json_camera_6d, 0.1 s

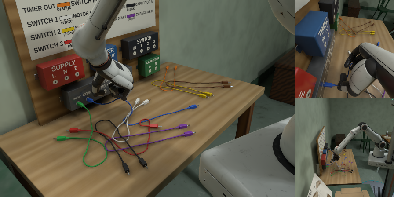R -151 -12 919, -36 67 65, 83 -9 56, 10, tips 25 44 155, 25 89 157, 9 62 105, -14 57 93, -30 55 85. Base. Camera 497, -4 -88 -48
{"arm": {"position": [-0.151, -0.012, 0.919], "rotation": [-0.430, -0.739, 0.518, 0.826, -0.090, 0.556], "gripper": 0.010, "thumb": [0.025, 0.044, 0.155], "index": [0.025, 0.089, 0.157], "middle": [0.009, 0.062, 0.105], "ring": [-0.014, 0.057, 0.093], "little": [-0.030, 0.055, 0.085]}, "base": [0.000, 0.000, 0.000]}

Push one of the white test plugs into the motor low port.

{"arm": {"position": [-0.119, -0.014, 0.932], "rotation": [-0.341, -0.767, 0.544, 0.901, -0.102, 0.422], "gripper": 0.010, "thumb": [0.025, 0.044, 0.155], "index": [0.025, 0.090, 0.157], "middle": [0.009, 0.062, 0.105], "ring": [-0.014, 0.057, 0.094], "little": [-0.030, 0.055, 0.085]}, "base": [0.000, 0.000, 0.000]}
